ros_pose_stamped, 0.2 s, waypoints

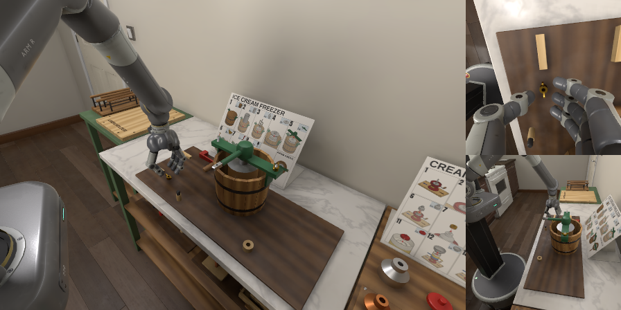R 448 418 63, 0 0 -100, 99 14 0, 29, tips 0 -27 176, 30 25 178, 0 26 178, -30 25 178. Base. Camera 274 -313 627, 46 69 -56, 85 -53 4
pose: {position: {x: 0.4478, y: 0.4179, z: 0.0626}, orientation: {x: 0.655, y: 0.756, z: 0.000, w: 0.002}}
gripper: {position: 0.0293}
thumb: {thumb_x: 0.0000, thumb_y: -0.0270, thumb_z: 0.1755}
index: {index_x: 0.0303, index_y: 0.0253, index_z: 0.1778}
middle: {middle_x: 0.0000, middle_y: 0.0256, middle_z: 0.1777}
ring: {ring_x: -0.0303, ring_y: 0.0249, ring_z: 0.1778}
base: {forward: 0.0000, left: 0.0000, turn_left: 0.000}

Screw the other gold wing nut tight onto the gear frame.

pose: {position: {x: 0.4488, y: 0.4178, z: 0.0414}, orientation: {x: 0.641, y: 0.767, z: 0.000, w: 0.002}}
gripper: {position: 0.0268}
thumb: {thumb_x: 0.0000, thumb_y: -0.0260, thumb_z: 0.1755}
index: {index_x: 0.0303, index_y: 0.0233, index_z: 0.1778}
middle: {middle_x: 0.0000, middle_y: 0.0236, middle_z: 0.1777}
ring: {ring_x: -0.0303, ring_y: 0.0242, ring_z: 0.1778}
